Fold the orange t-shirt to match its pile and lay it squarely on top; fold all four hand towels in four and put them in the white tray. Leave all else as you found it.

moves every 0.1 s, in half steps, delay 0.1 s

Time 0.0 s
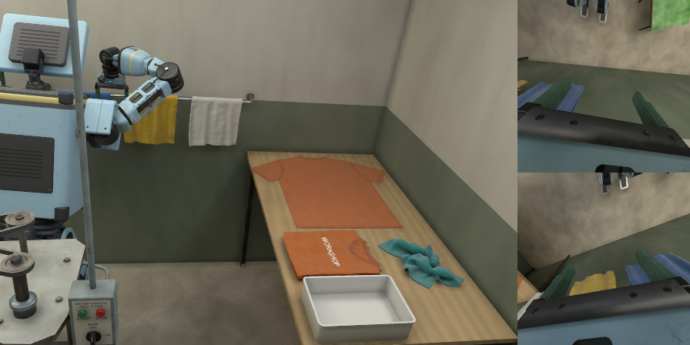C528 R363705757500600500400500500110e431656720 L261696754501600500400501498110e195657718

hold
B500499500
B501497500
B501494499
B502491499
B503488499
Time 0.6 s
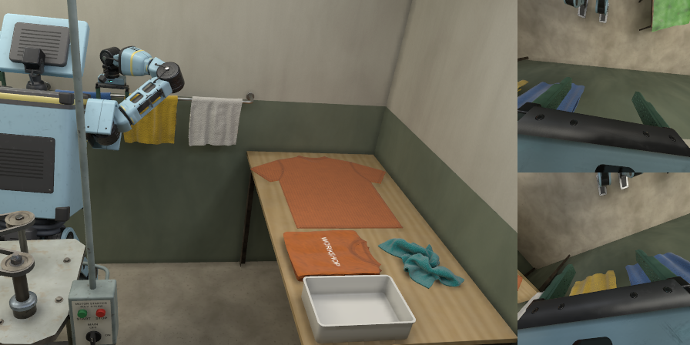C528 R364705757500600500400500500110e433656720 L262696755501600500400501498110e198657719

B504485499
B504482499
B504479499
B505477498
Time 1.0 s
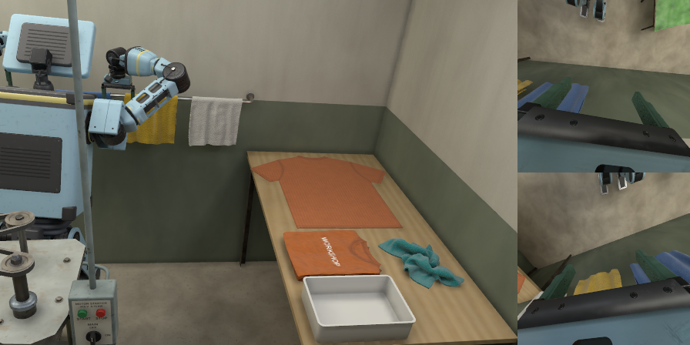C528 R371705758500600500400500500110e441656722 L270696757501600500400501499110e205657721

B506475498
B506472498
B507470497
B507468497
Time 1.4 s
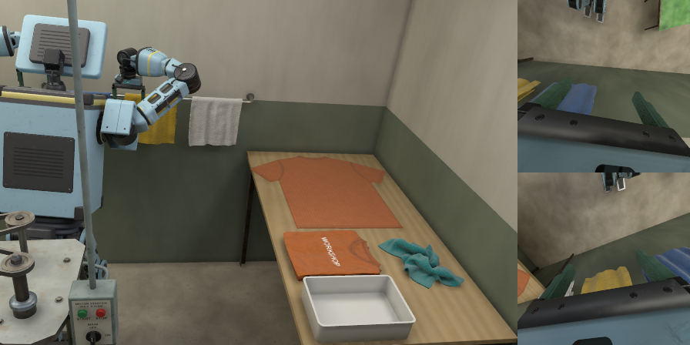C528 R383705761500600500400500501110e453656723 L282696760501600500400501499110e218657724

B507466497
B508465498
B509464497
B509463497
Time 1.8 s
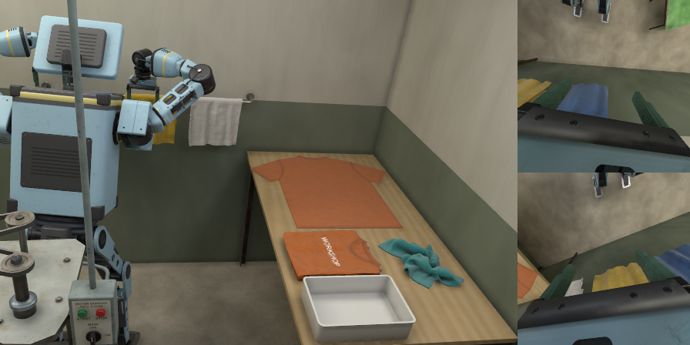C528 R399705763500600500400500501110e469656726 L297696763501600500400501500110e233657729

B508461497
B508460497
B509460497
B509461497
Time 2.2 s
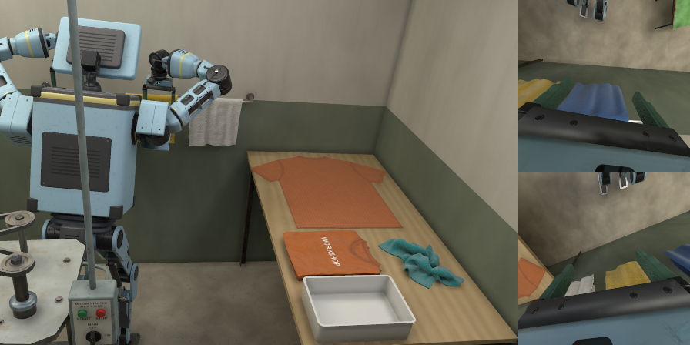C528 R417705766500600500400500502110e486656728 L315696767501600500400501501110e251657733

B509461497
B509461497
B509461497
B508461497
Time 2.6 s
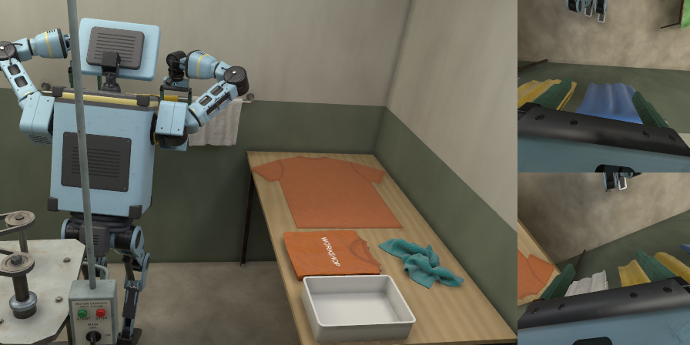C528 R435705770500600500400500503110e504656731 L333696772501600500400501502110e269657738

B508462497
B508464497
B508466497
B507468497
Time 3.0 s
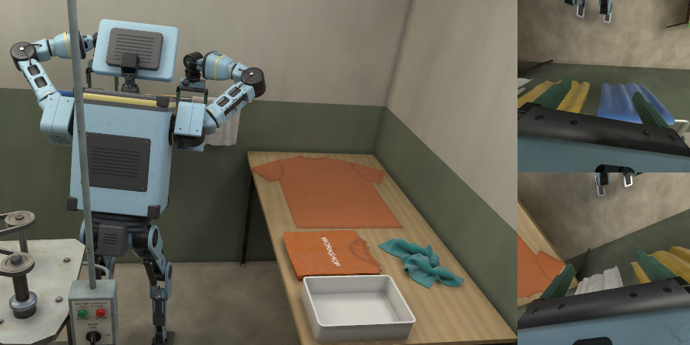C528 R452705772500600500400500504110e520656733 L351696775500600500400500503110e285657742

B507469497
B507471498
B506473498
B505475498
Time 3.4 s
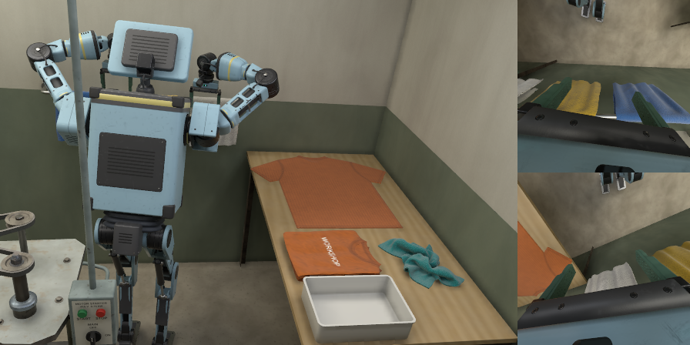C528 R466705775500600500400500505110e533656734 L365696778500600500400500504110e298657745

B505478498
B505481499
B504483499
B503486499
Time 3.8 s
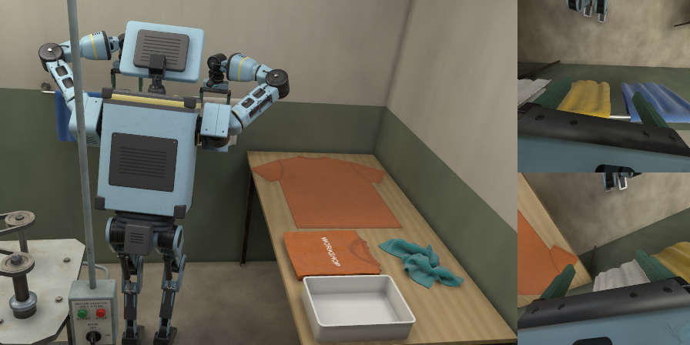C528 R476705776500600500400500505110e542656735 L374696780500600500400500504110e308657748

B502489499
B502492499
B501495499
hold
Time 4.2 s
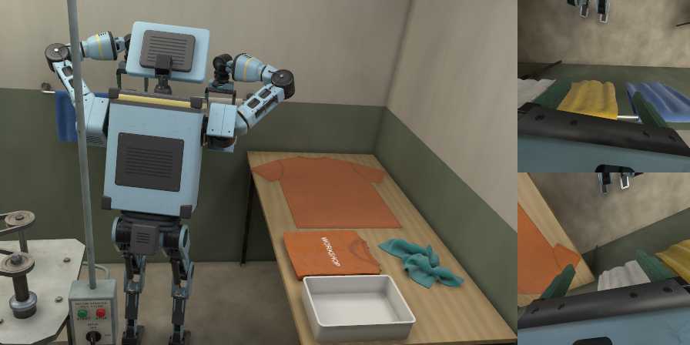C528 R481705776500600500400500506110e546656736 L379696781500600500400500504110e312657749

B500499496
B501499490
B503499482
B504498474
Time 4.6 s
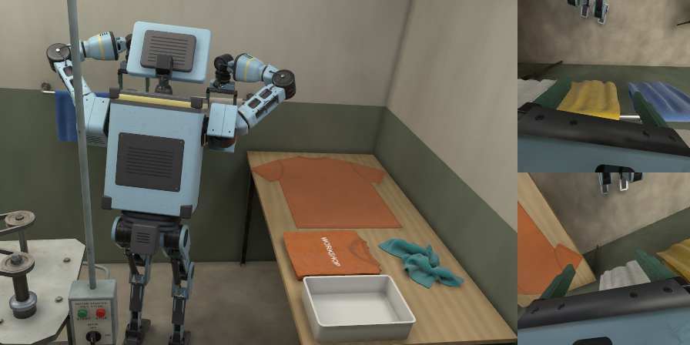C528 R483705775500600500400500508110e548656733 L381696782501600500400501506110e314657752

B505497466
B505496459
B506496452
B507495446
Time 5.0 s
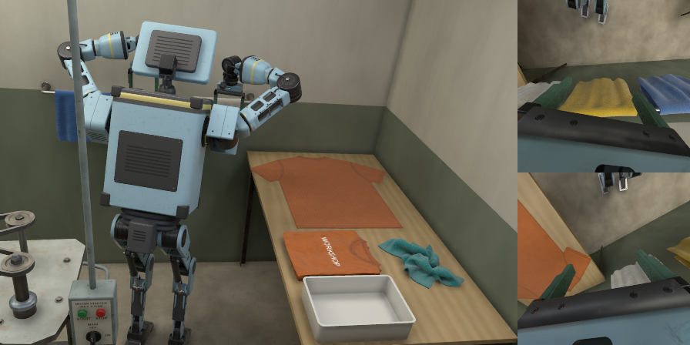C528 R494705771500600500402500519110e555656720 L394696788501600500402501517110e325657767

B508495440
B508494435
B508494431
B509493427
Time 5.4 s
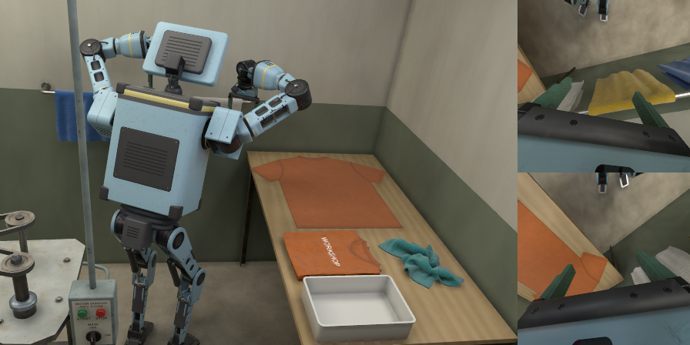C528 R512705760500600500407500536110e562656697 L417696796500600499406501535110e346657788

B510493423
B510493420
B510493418
B510492417
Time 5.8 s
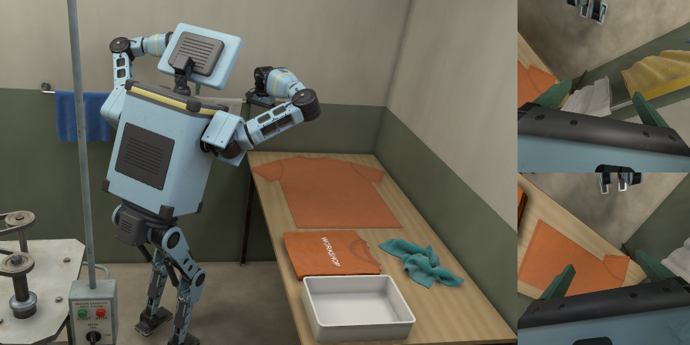C528 R531705742500600500418500557110e566656669 L447696799500600499417501556110e377657808

B511492416
B511492416
B510493417
B510493419
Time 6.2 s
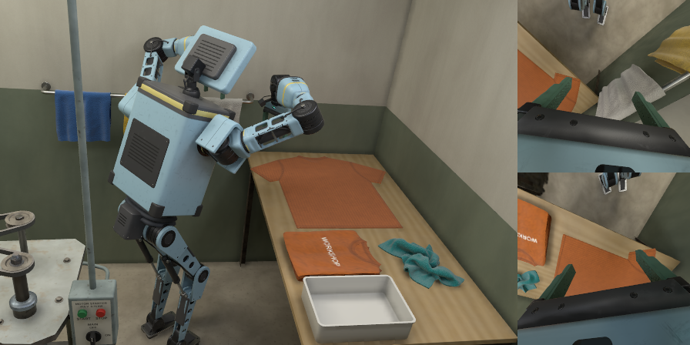C528 R547705717500600500435499576110e561656638 L479696794500600499434500575110e414657821

B510493421
B509493424
B509493428
B509494433
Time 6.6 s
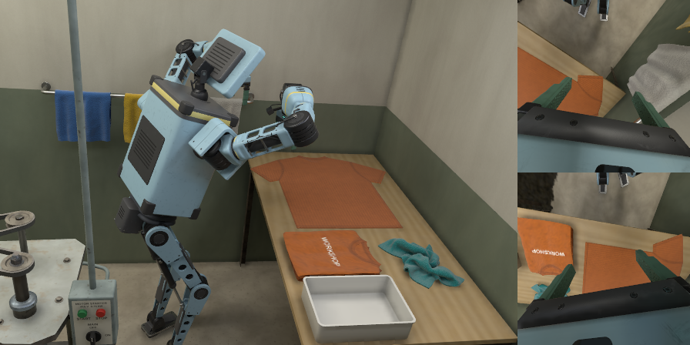C528 R555705692500600500455499589110e551656612 L507696782500600499453500588110e449657824

B508495437
B507495442
B506495449
B506496455
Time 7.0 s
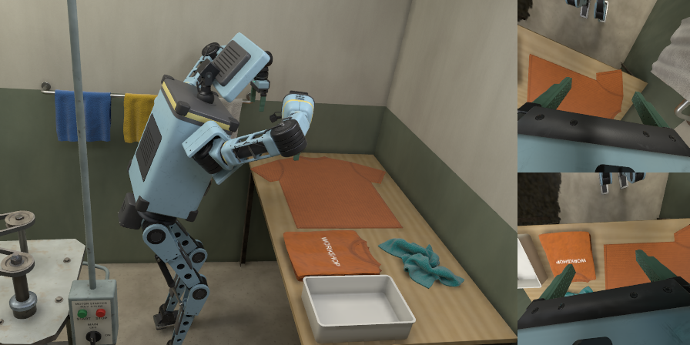C528 R557705671500600500472500596110e539656594 L526696769500600499471500596110e476657821

B505497462
B504497469
B503498477
B502499484
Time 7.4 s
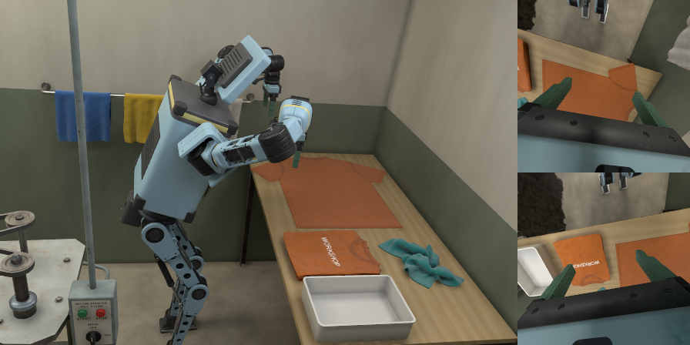C528 R556705659500600500482500598110e531656585 L537696759500600499481500598110e490657817

B501500492
hold
hold
hold
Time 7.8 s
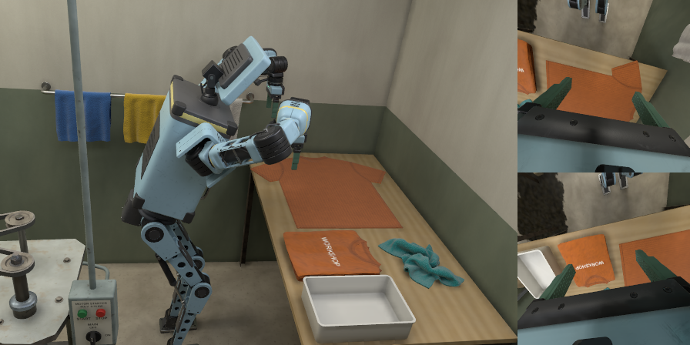C528 R556705657500600500484500599110e530656584 L538696757500600499483500599110e492657816

hold
hold
B504495500
B511488499
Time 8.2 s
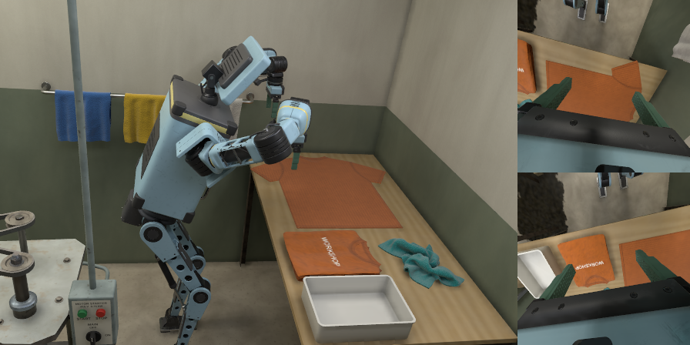C528 R556705657500600500484500599110e531656584 L538696757500600499483501599110e493657816

B519481498
B525475497
B529470497
B531467497
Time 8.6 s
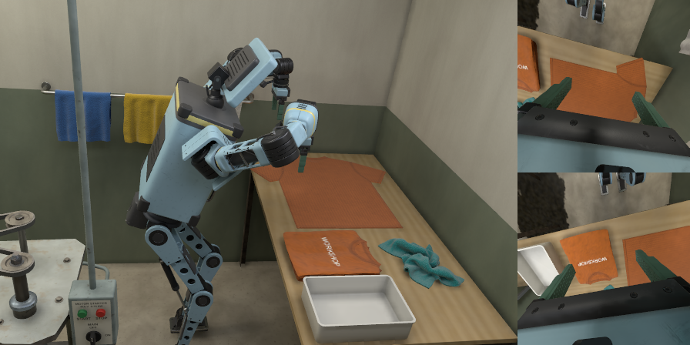C528 R566705649500600500485500599110e541656575 L549696749500600499484501599110e505657807

B531467496
B530469496
B526473497
B521479498
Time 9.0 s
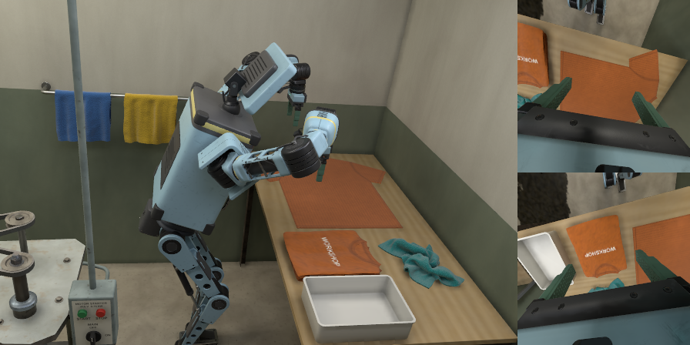C528 R581705636500600500486499599110e555656563 L565696736500600500485500599110e521657795

B514486499
B507493499
hold
hold
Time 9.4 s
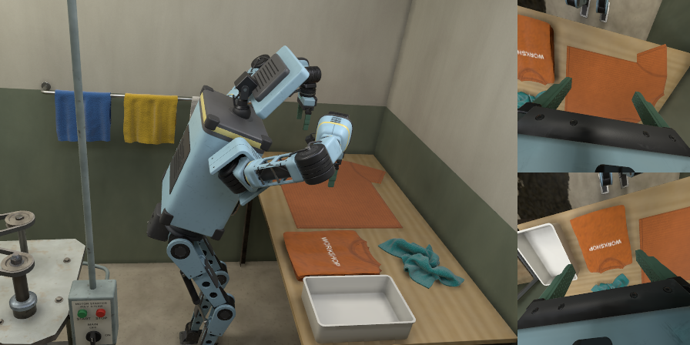C528 R587706631500600501486499599110e559656559 L572696731500600500485500599110e526657792

hold
hold
hold
hold
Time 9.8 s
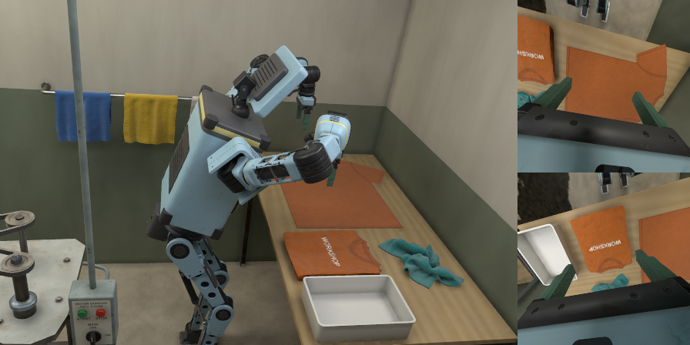C528 R586705631500600500486500599110e559656559 L571696732500600499485501599110e526657792

hold
R500498497500502500500
R503498491
R505500486499504499500
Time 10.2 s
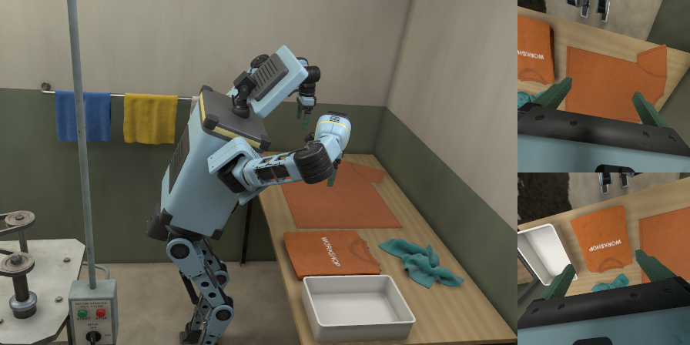C528 R587705631500600500487500599110e559656558 L571696732500600499485501599110e526657792

R505500483499506496500e486492492
R505498480499508496500e481488490
R507496476500508497500e480490489
R508496472500508497500e480494486
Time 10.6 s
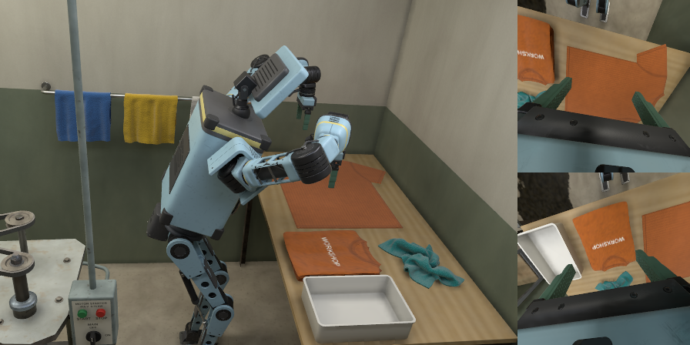C528 R588705627502600499492501600110e555655556 L571696732500600499485501599110e526657792

R509498467499510496500e477494483
R509498464499512496500e474492483
R509496462499514496500e471494481
R508496457499514496500e470496479
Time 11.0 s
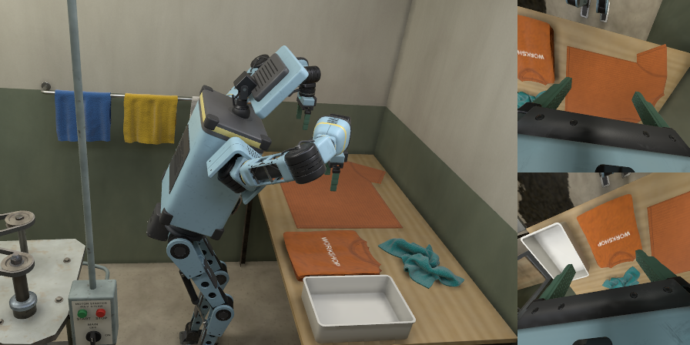C528 R590704620505600499500501600110e549654552 L571696732500600499485501599110e526657792

R506498456499514496500e467496477
R506498453501516496500e464498474
R505498449501516496500e461502471
R503500448503516497500e460504472
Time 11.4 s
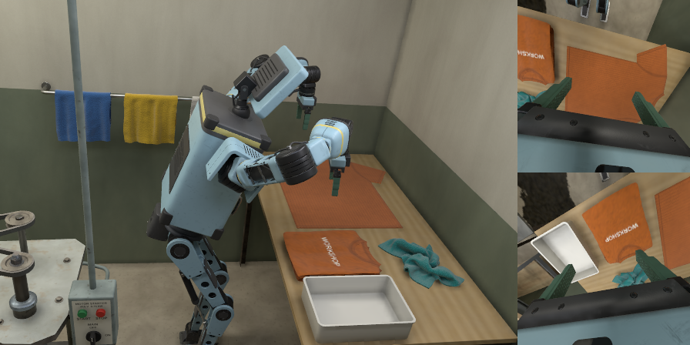C528 R591704609508600498512501599110e542654546 L571696732500600499485501599110e526657792

R502502449504518496500e458506471
R499504449504518496500e458510471
R498506448506516497500e458514471
R496510449507516498500e458518471
